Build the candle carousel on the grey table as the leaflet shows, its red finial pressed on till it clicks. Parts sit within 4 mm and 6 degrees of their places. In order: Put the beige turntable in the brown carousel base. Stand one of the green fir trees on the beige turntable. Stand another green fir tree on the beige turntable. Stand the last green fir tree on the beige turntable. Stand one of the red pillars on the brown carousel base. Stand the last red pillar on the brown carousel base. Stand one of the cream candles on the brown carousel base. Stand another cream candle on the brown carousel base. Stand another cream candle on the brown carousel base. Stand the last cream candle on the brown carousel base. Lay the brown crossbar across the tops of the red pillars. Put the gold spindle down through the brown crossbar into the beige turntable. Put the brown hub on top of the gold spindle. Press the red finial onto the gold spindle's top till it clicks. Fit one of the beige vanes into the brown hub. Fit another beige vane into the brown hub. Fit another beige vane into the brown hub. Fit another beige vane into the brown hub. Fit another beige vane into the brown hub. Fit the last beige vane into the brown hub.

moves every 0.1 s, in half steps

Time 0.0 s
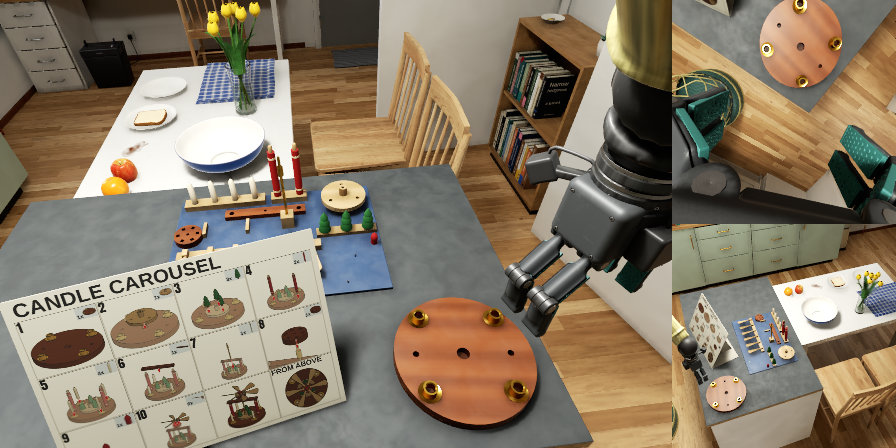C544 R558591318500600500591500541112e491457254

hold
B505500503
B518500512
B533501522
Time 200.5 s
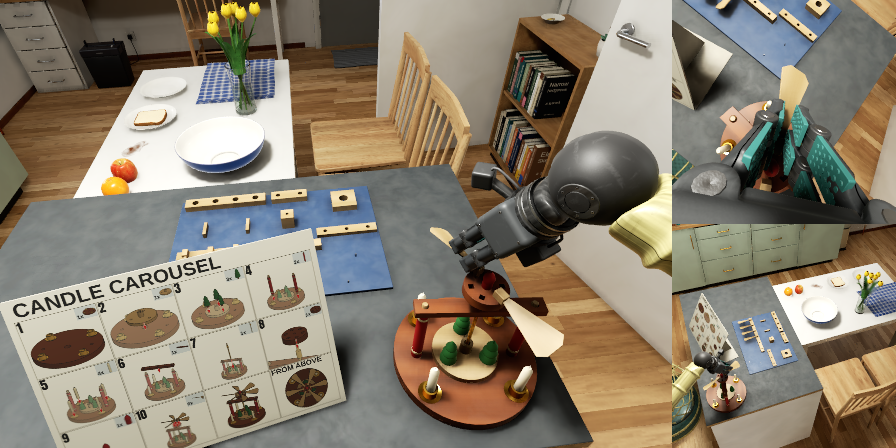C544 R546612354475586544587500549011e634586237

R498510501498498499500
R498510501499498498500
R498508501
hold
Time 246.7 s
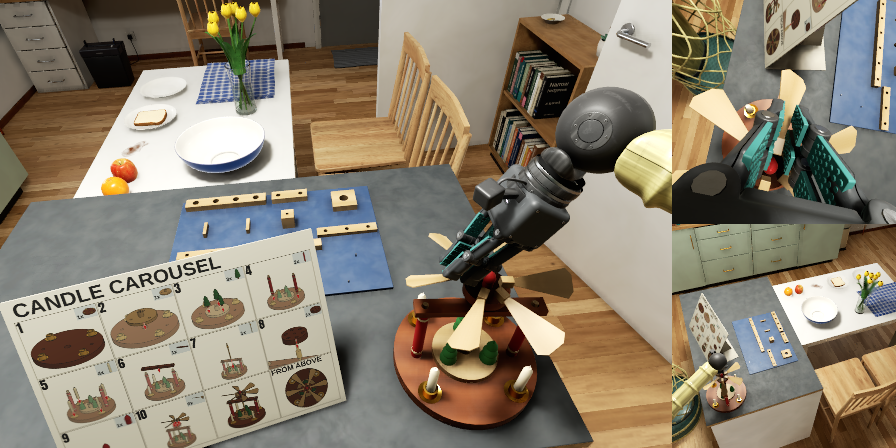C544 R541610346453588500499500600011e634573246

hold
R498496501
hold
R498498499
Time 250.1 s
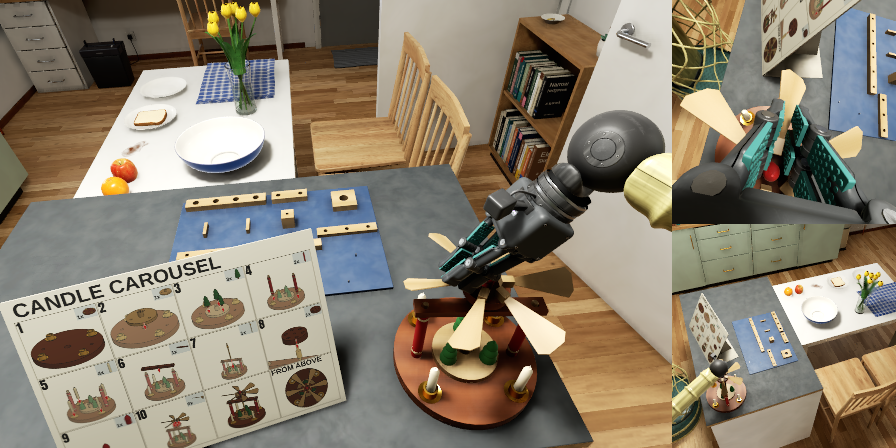C544 R541615346445583500499499600011e634578243

R498498499500500500509
hold
hold
R500500500
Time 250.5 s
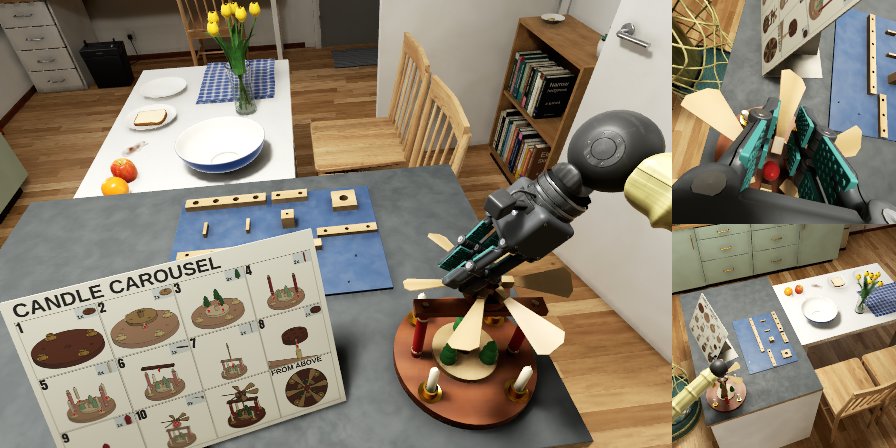C544 R541614346445583500499499600020e634578243

hold
hold
hold
R498478499
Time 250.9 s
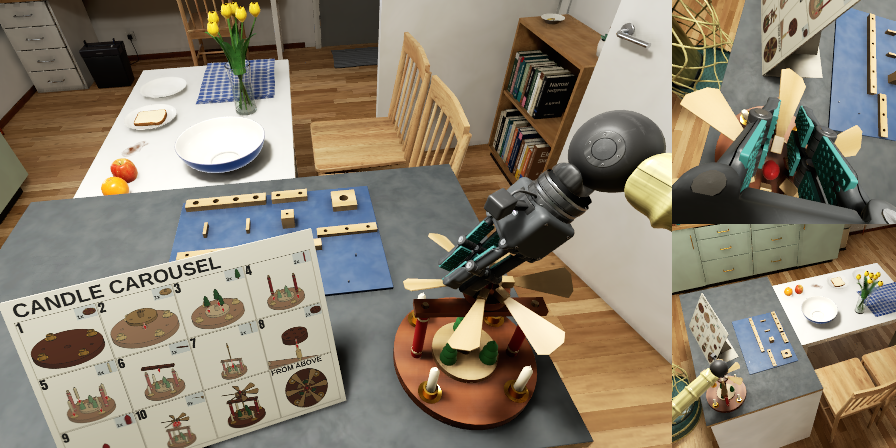C544 R542614346445583500499499600020e634579243

R498456499499498498500
R500440500500492492500
R506436502502486486540
R518444509504482478540
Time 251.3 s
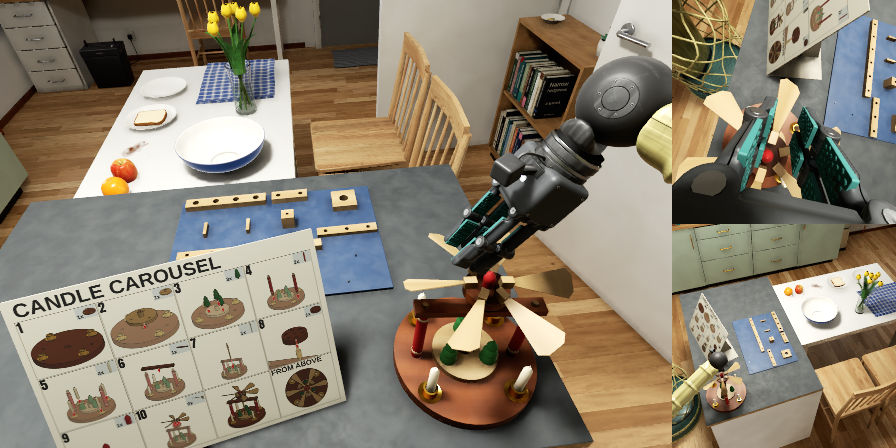C544 R543601346452587497492499600036e634571246

R537456516505476472540e495434534
R563462527509466465540e490436537
R581464536514460456540e492442531
R583464537514460456534
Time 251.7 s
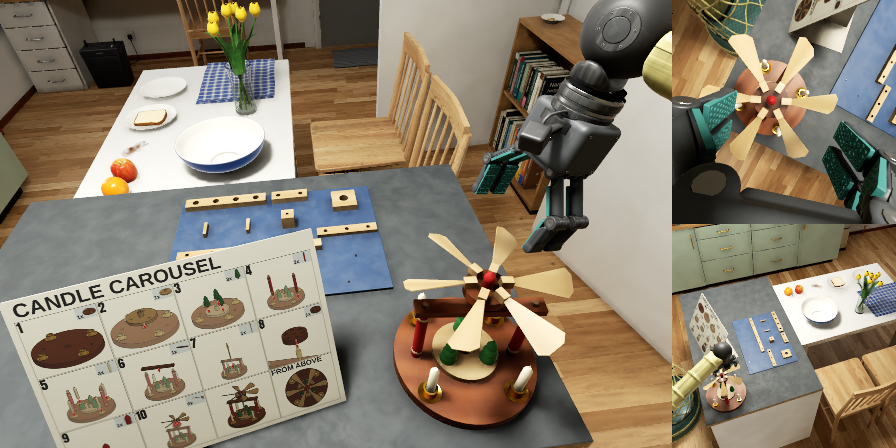C544 R558593352479598496466497594111e633557253

R576470533513464460500
R558478524511472468500
R541484517508482477500
R520492510503492488500
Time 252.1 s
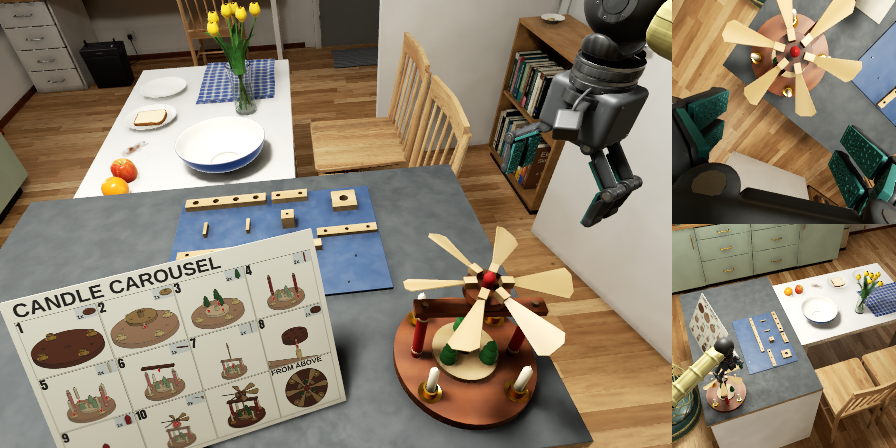C544 R569588357499600500450500586112e631552256

hold
R498500499501500498500
hold
hold
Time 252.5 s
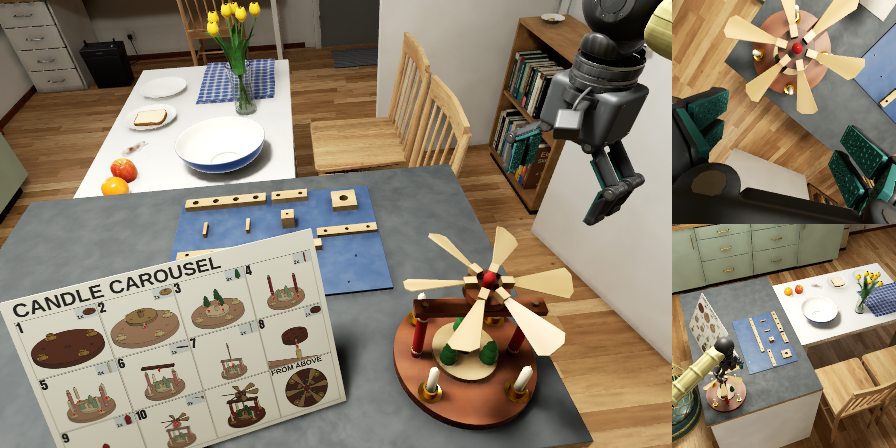C544 R570588357500600500449500586112e631551256

hold
hold
hold
hold
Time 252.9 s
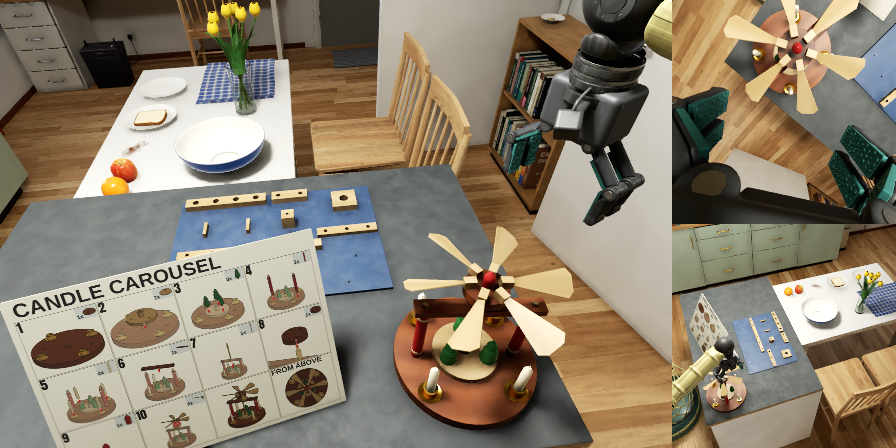C544 R570588357500600500449500586112e631551256

hold
hold
hold
hold
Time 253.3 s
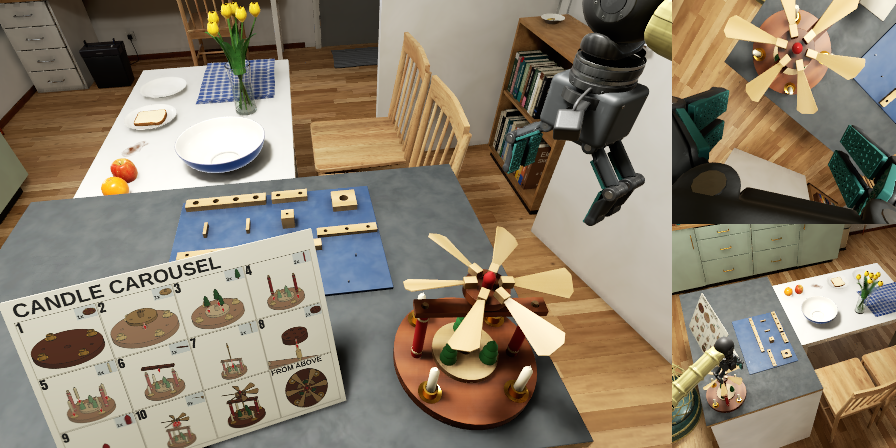C544 R570588357500600500449500586112e631551256

done
